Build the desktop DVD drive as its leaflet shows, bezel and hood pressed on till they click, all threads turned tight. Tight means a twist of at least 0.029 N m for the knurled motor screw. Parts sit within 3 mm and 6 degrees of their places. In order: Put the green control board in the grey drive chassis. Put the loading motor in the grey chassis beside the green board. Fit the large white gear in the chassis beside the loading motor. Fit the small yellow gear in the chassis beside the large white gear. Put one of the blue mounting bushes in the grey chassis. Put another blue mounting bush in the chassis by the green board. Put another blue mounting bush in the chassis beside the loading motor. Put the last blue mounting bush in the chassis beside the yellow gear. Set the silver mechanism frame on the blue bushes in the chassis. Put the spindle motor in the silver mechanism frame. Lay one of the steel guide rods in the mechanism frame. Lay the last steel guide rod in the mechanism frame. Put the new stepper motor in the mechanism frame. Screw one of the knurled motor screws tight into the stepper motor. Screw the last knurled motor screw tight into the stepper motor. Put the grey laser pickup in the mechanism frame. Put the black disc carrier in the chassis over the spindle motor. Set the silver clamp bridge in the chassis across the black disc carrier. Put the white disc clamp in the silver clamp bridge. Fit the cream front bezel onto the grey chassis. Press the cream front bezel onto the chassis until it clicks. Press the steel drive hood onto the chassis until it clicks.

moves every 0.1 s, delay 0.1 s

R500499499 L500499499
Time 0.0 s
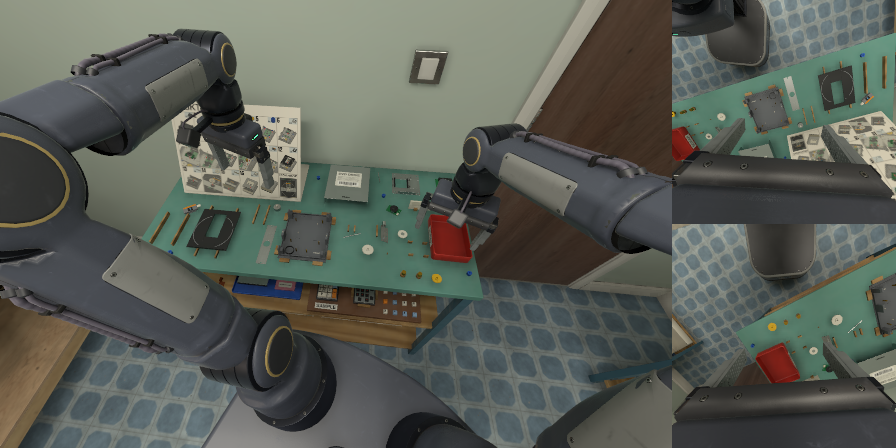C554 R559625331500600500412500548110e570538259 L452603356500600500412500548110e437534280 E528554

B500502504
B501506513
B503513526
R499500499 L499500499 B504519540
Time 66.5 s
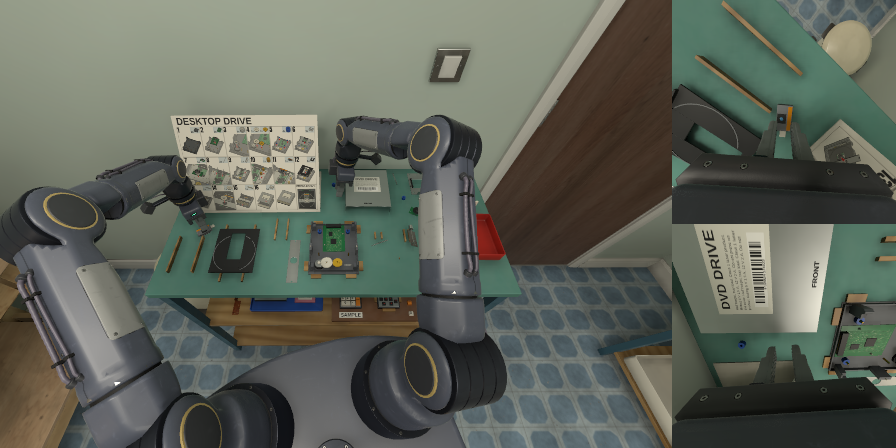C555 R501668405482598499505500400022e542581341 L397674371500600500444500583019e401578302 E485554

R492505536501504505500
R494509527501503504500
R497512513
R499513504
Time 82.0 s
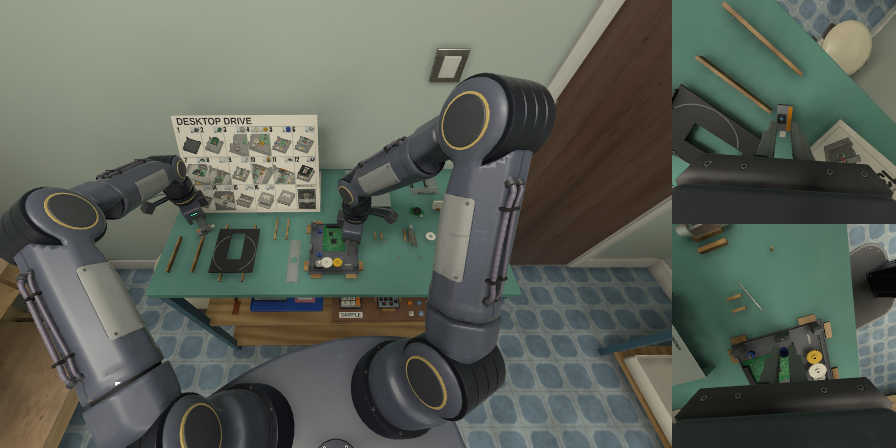C555 R511668350501600500480500402012e543546315 L397674371500600500444500583019e401578302 E485554

R495515494500499500500
R499513498500499500500
R501507499
R501502499
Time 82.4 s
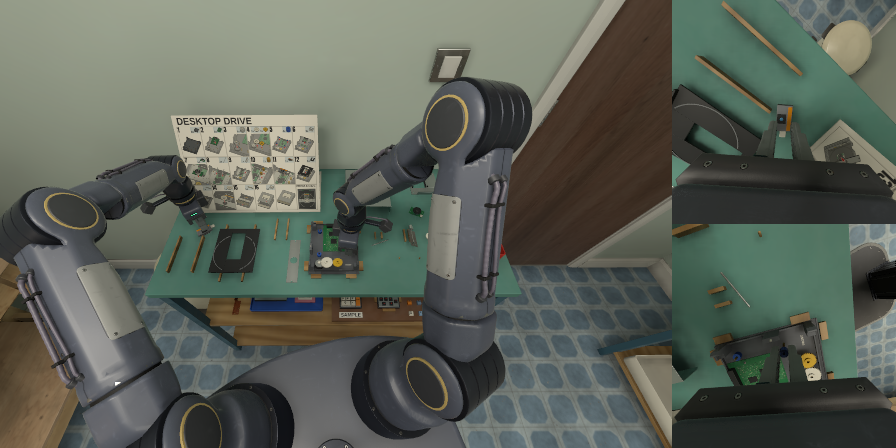C555 R509673347500600499482499402012e540549318 L397674371500600500444500583019e401578302 E485554

hold
hold
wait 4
R500501500
R500503500
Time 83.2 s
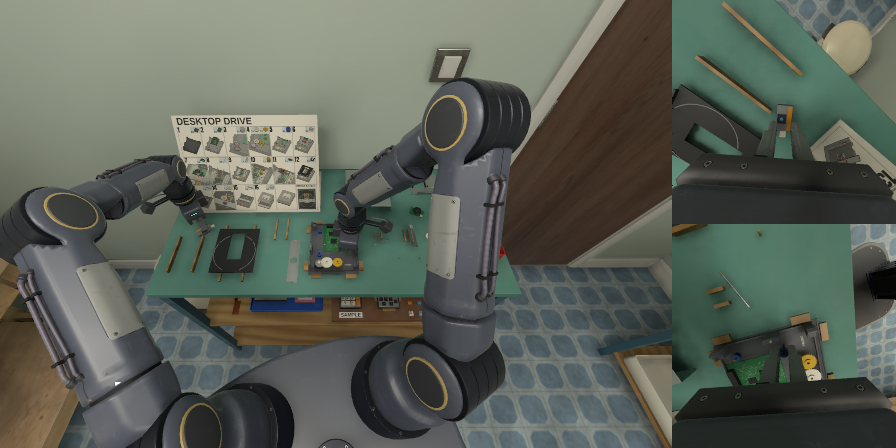C555 R509674347500600499482499402012e540549318 L397674371500600500444500583019e401578302 E485554

R501505499
R501505499
R501505499
R500505500
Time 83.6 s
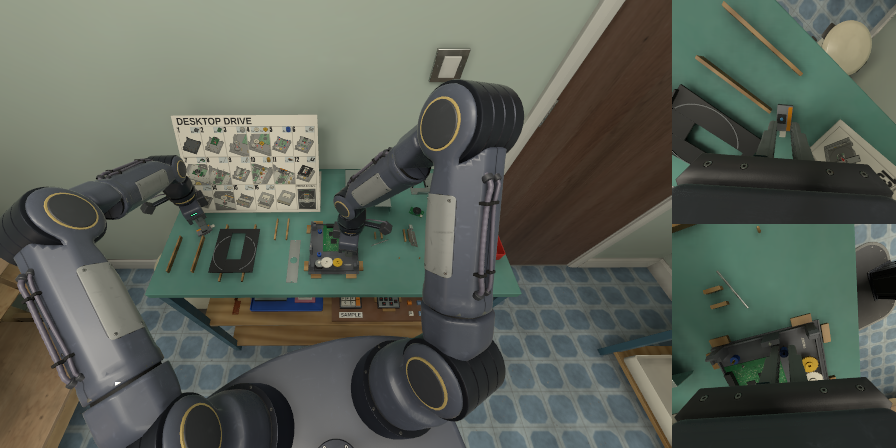C555 R509676347500600499482499402012e539550319 L397674371500600500444500583019e401578302 E485554

R500505499
R500506499
R501505499
R501505499
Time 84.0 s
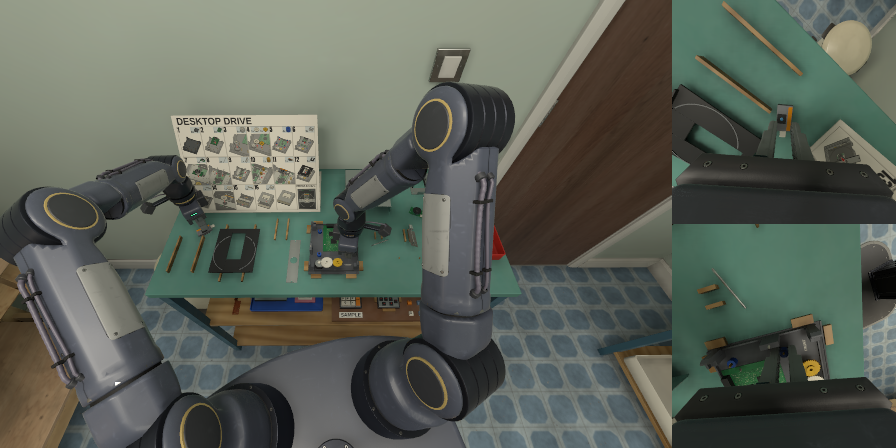C555 R509678347500600499482499402012e538551321 L397674371500600500444500583019e401578302 E485554

hold
hold
hold
R500500500501500500527
hold
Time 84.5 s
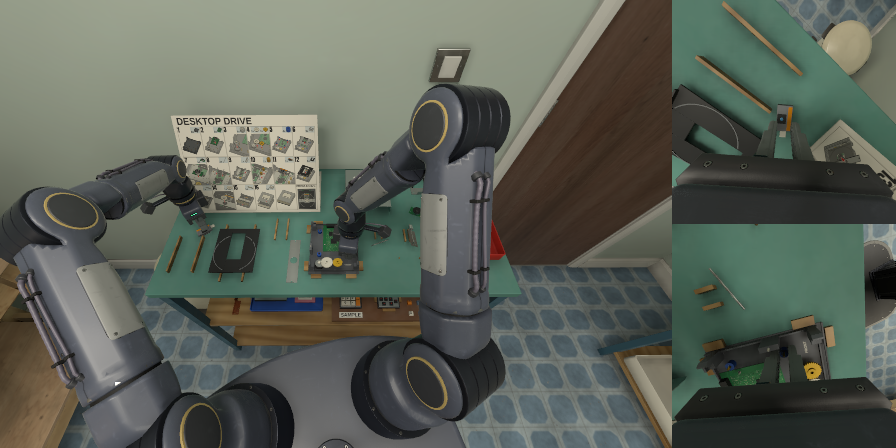C555 R509679347500600499482500402012e537552322 L397674371500600500444500583019e401578302 E485554

hold
hold
R501499499
hold
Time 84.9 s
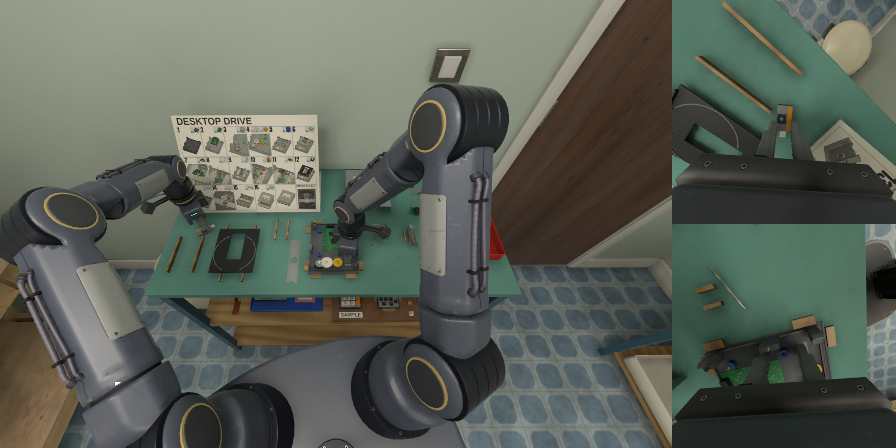C555 R509679347500600500482500402039e537552321 L397674371500600500444500583019e401578302 E485554

R501496499
R500490499
R500481499
R500472500
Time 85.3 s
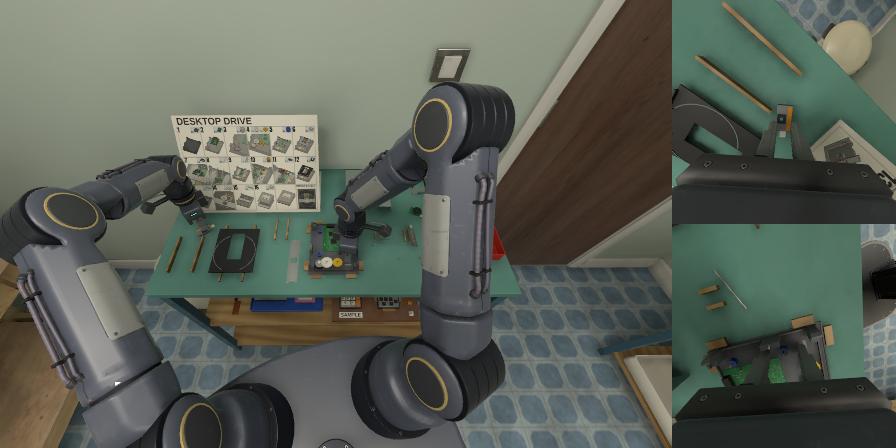C555 R509677347500600500482500402039e537551320 L397674371500600500444500583019e401578302 E485554

R505469503
R511470509
R520477518499499500500
R529486527499498500500
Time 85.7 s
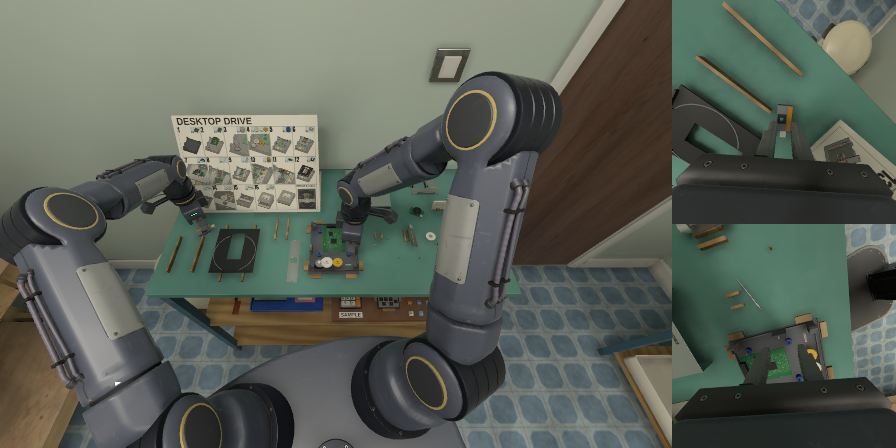C555 R512665350500600500482500402039e544545314 L397674371500600500444500583019e401578302 E485554

R535494533500497500500
R538497536500497500500
R540499537500497500500
R540500537501497500500
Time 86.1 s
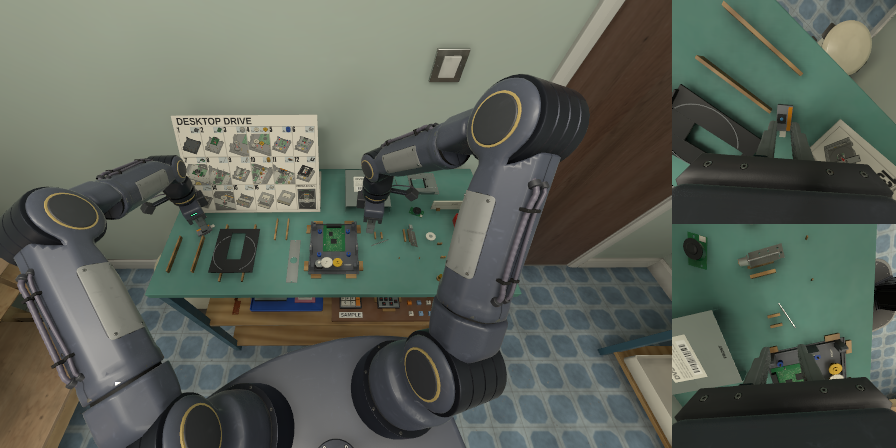C555 R528662366500600499487499401039e555549316 L397674371500600500444500583019e401578302 E485554

R541500538501497500500
R541499538500497500500
R541499539500497500500
R540499538501497500500
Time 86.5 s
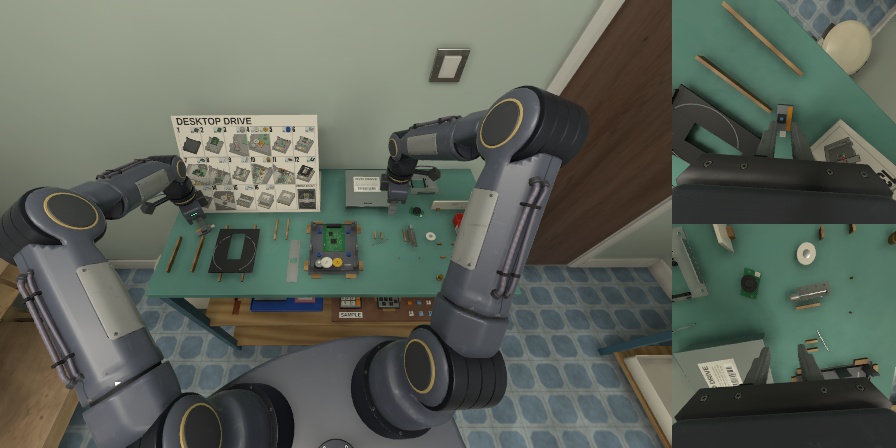C555 R545662382499600499491499400039e561556322 L397674371500600500444500583019e400578302 E485554

R540500538501497500500
R539500537501497500500
R539499537501497499500
R540499537500497499500
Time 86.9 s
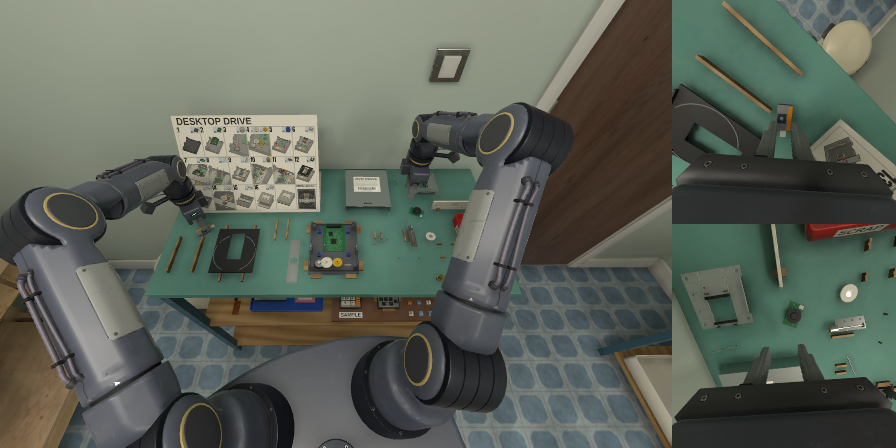C555 R560662396499600500495500400039e566563327 L397674371500600500444500583019e400578302 E485554

R536501534500497500500
R531504529501497500500
R522510521
R512519511
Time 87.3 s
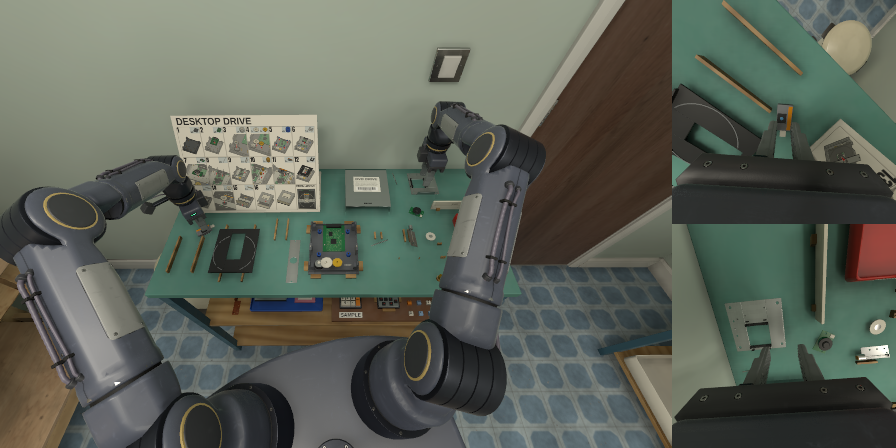C555 R574664409500600499499499400039e569577334 L397674371499600500444500583019e400578302 E485554

R504523504
R501521500
R500514499
R499508498
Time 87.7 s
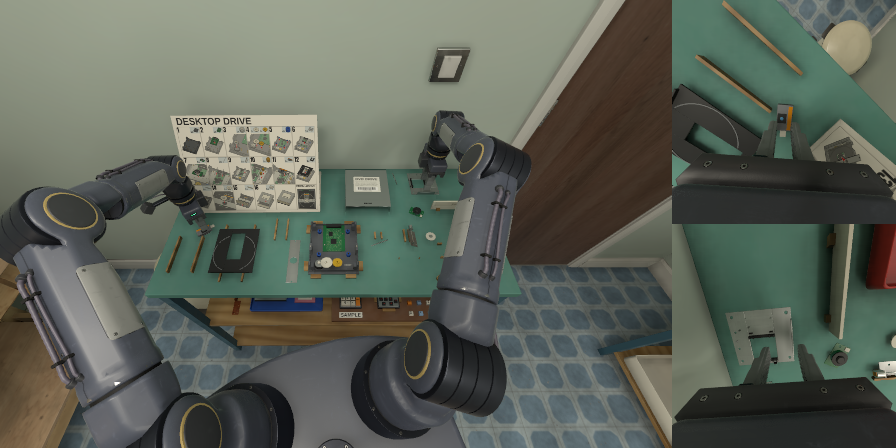C555 R576673411500600500499500400039e569586338 L397674371500600500444500583019e400578302 E485554

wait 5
R499499499
hold
hold
hold
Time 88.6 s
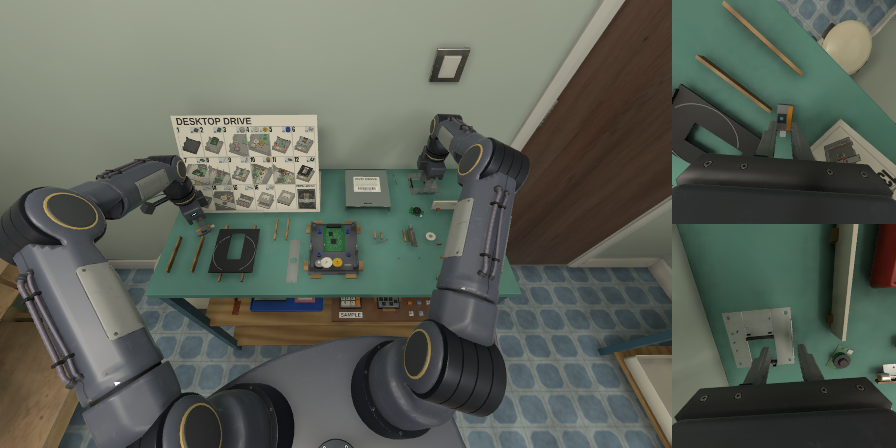C555 R576674411500600500499500400039e569586338 L397674371500600500444500583019e400578302 E485554

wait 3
R499502499
R499506499
R499509498
R500510498
R500509498500499500500
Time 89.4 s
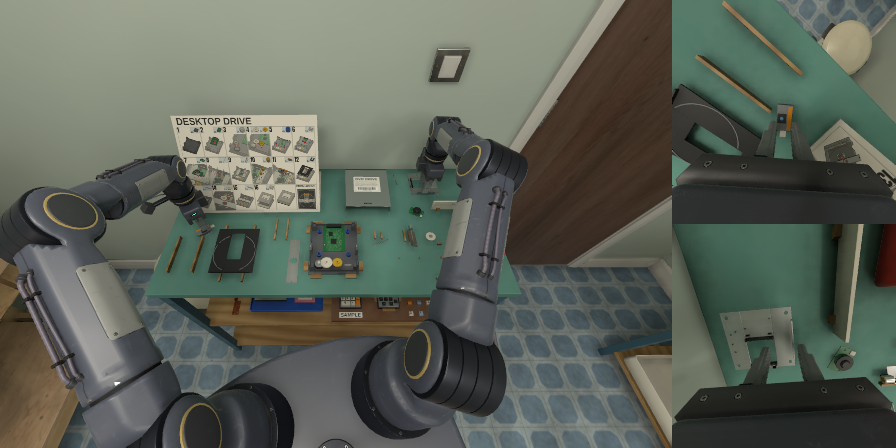C555 R576677411500600500499500400039e569588339 L397674371500600500444500583019e400578302 E485554

R500507499
R499505499
R499503499
R500502499
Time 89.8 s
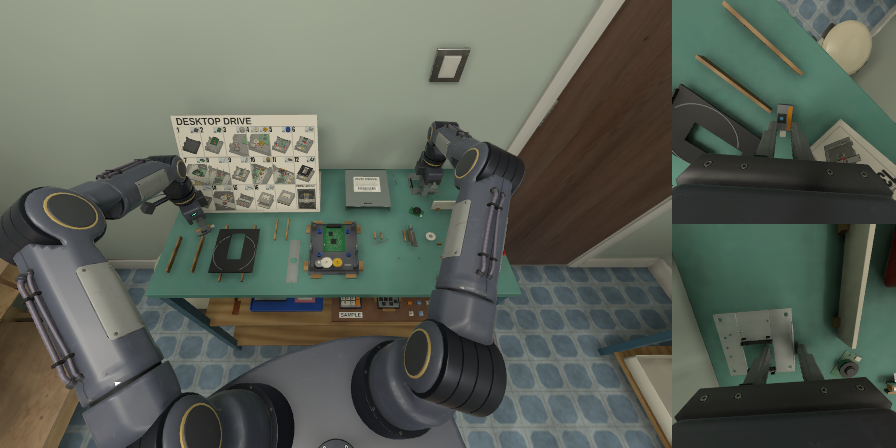C555 R576680411500600500500500400039e569590339 L397674371500600500444500583019e400578302 E485554

R500501499
hold
hold
hold
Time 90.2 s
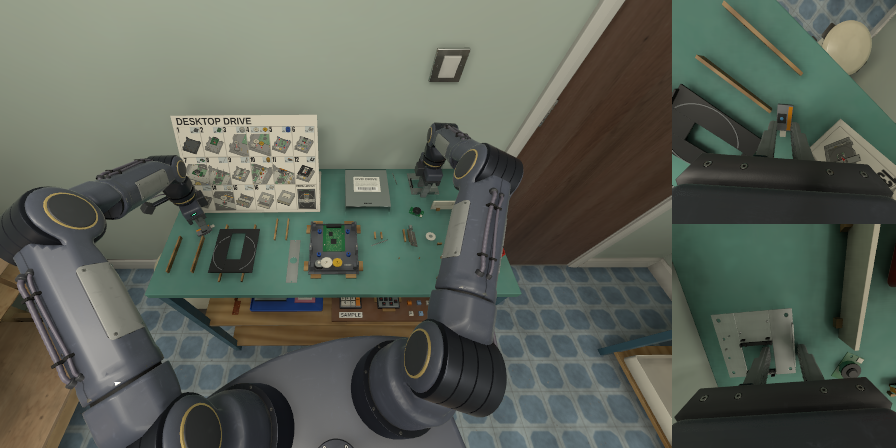C555 R576681411500600500500500400039e569590339 L397674371500600500444500583019e400578302 E485554

R500499499500500500461
hold
hold
hold
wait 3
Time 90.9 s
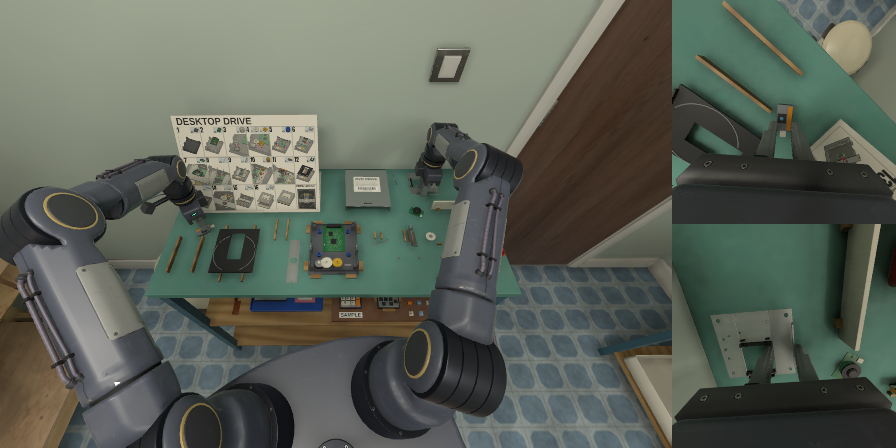C555 R576681411500600500500500400029e569590339 L397674371500600500444500583019e400578302 E485554

hold
R499495498
R499488498
R498480498500501500500
R495475496500503500500
R490473493501506500500
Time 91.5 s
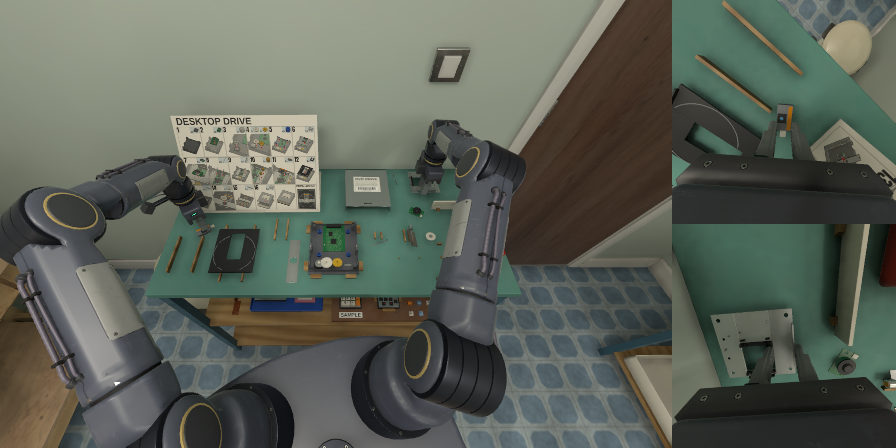C555 R575677411500600499500499400029e569588339 L397674371500600500444500583019e400578302 E485554

R484475490500508500500
R476480485500512500500
R466486479500517500500
R458492474500522499500
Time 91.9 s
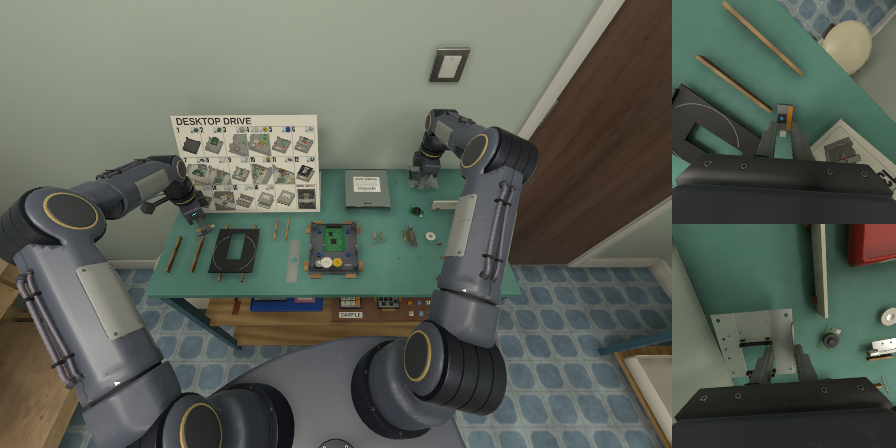C555 R569668407500600500488500401029e567577335 L397674371499600500444500583019e400578302 E485554

R453495471500525500500
R449497469500526500500
R449498468500527500500
R450499469500526500500
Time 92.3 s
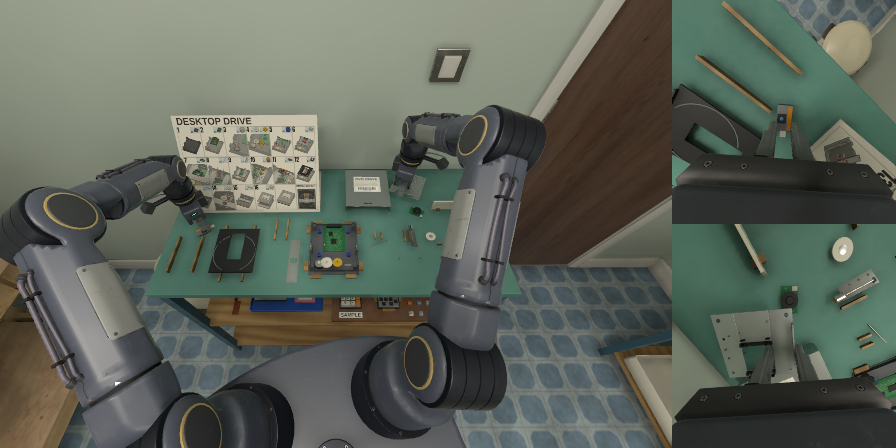C555 R550666396500600500455500411029e559565330 L397674371500600500444500583019e400578302 E485554

R449499469500527500500
R450499469500526500500e466485491
R449499469500526501500e464487490
R449499469500526501500e465489489
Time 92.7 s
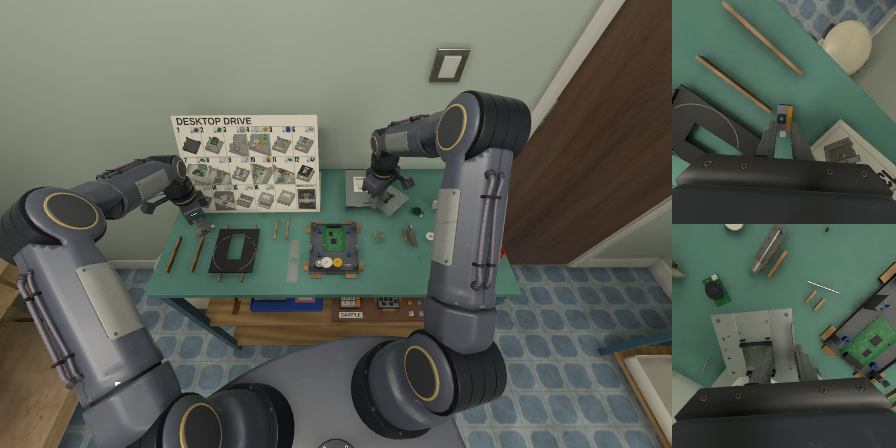C555 R529666384501600500426501433029e546557326 L397674371500600500444500583019e401578302 E485554

R450498469500527500500
R451498470500526500500
R452499470500525500500
R456500473500523500500
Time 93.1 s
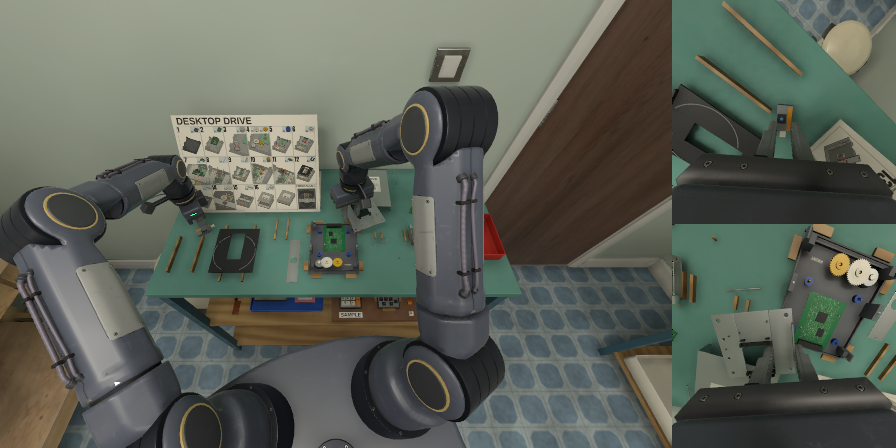C555 R508665372500600500406500466029e532552320 L397674371500600500444500583019e401578302 E485554

R462502476500520500500
R470505482500516501500
R479510486500512501500
R489513492500507500500
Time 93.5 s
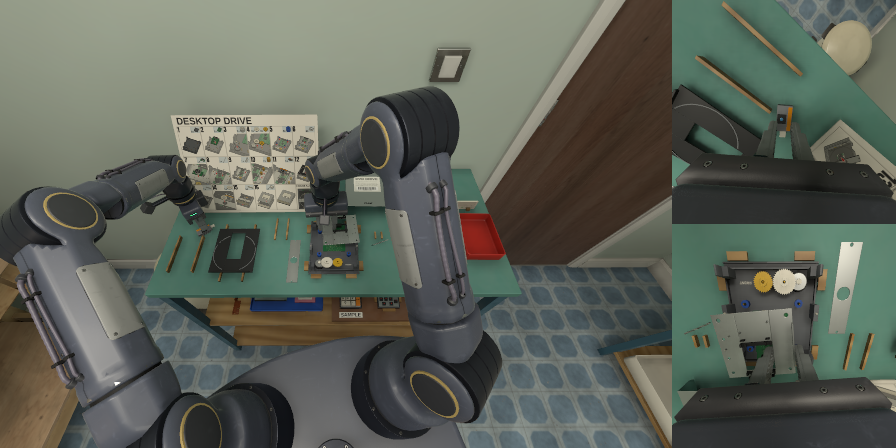C555 R492667362500600500400500495029e519551316 L397674371500600500444500583019e401578302 E485554

R495517496
R499514499
R501508500
hold
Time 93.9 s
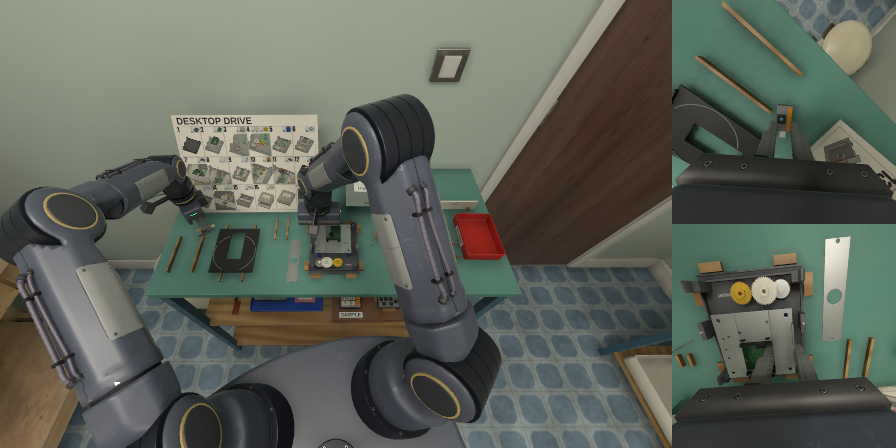C555 R488673361500600500400500501029e515554317 L397674371500600500444500583019e401578302 E485554

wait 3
R501499499
R502499499
hold
hold
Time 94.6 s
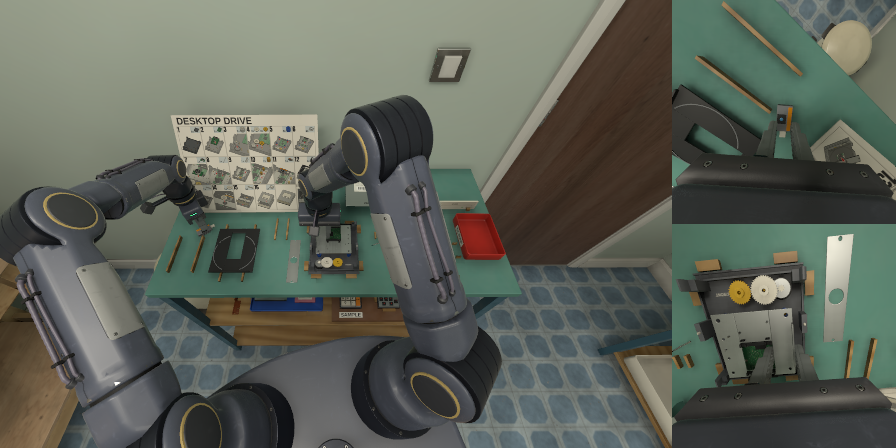C555 R489674360500600500400500501029e515554318 L397674371500600500444500583019e401578302 E485554

hold
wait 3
R501501500
R501503499
R501505499
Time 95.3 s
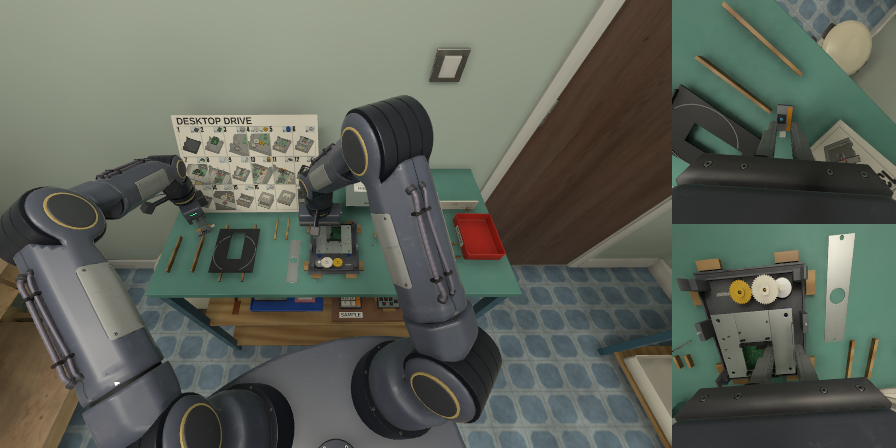C555 R489675361500600500400500501029e514555318 L397674371500600500444500583019e401578302 E485554

R500505499
R500505500
R501505499
R501505499
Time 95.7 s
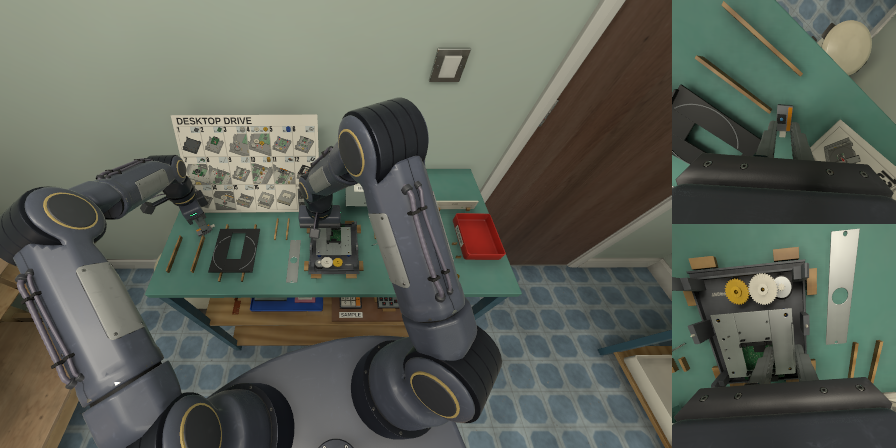C555 R489677361500600500400500501029e514556319 L397674371500600500444500583019e401578302 E485554

hold
hold
R501501499500500500510
R501501499500500500508
hold
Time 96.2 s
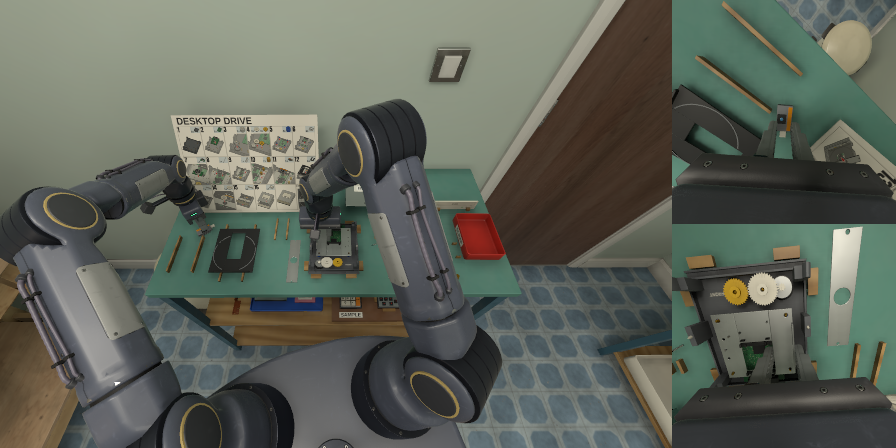C555 R489678361500600500400500501030e514557320 L397674371500600500444500583019e401578302 E485554

hold
hold
R501494499
R501487500
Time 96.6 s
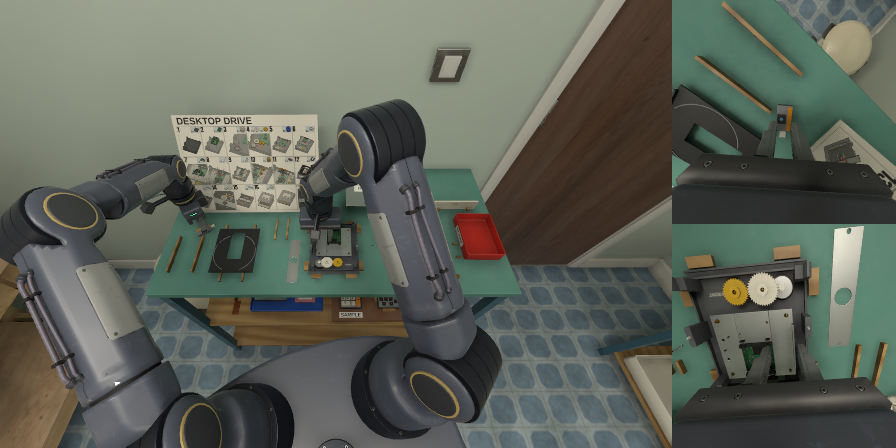C555 R489678361500600500400500501037e513557320 L397674371500600500444500583019e401578302 E485554

R502478500
R505471501
R516473505500503500500
R529480510500505500500
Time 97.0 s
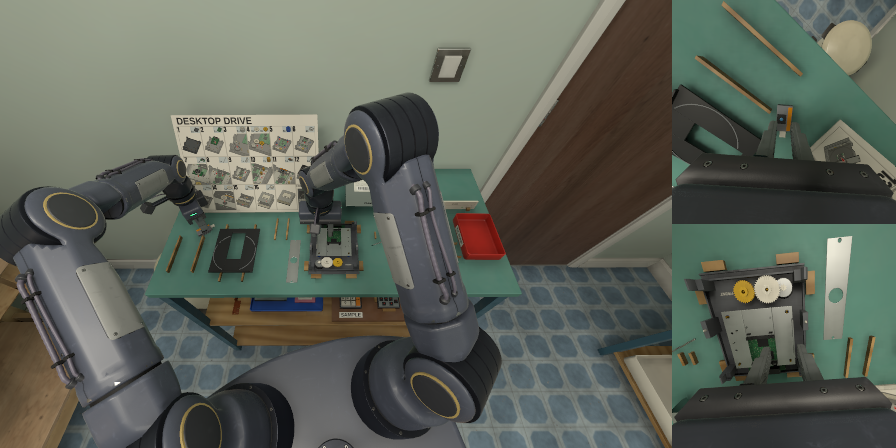C555 R490670361500600500400500501037e516552316 L397674371500600500444500583019e401578302 E485554

R542490514500507500500
R550496516499508500500
R555499518499510500500
R554499519500510500500
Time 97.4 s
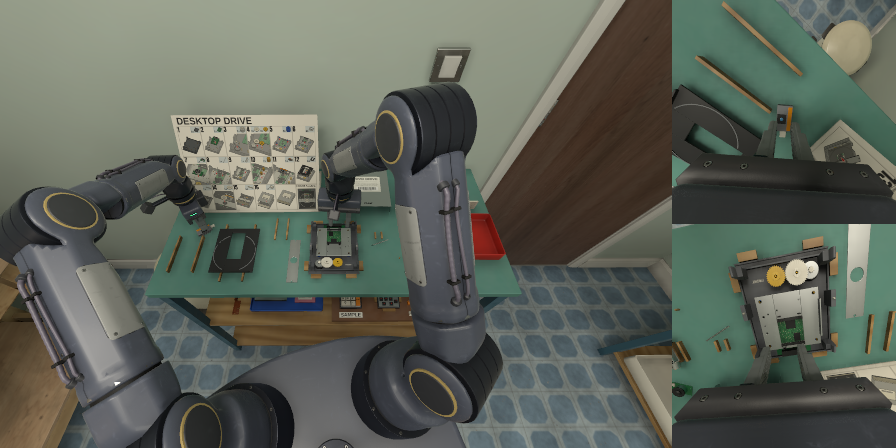C555 R508665367500600499401500512037e529549317 L397674371500600500444500583019e401578302 E485554

R554499519501509500500
R554500518500509500500
R554500518500509500500
R553499518500509500500
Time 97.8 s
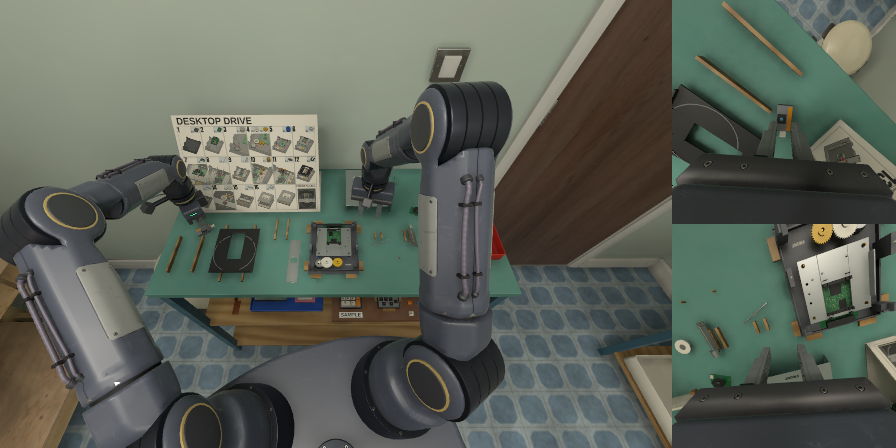C555 R530665375500600499403500525037e540551321 L397674371500600500444500583019e401578302 E485554

R553499518500509499500
R554499518500509499500
R553500518501509500500
R549500517501509500500
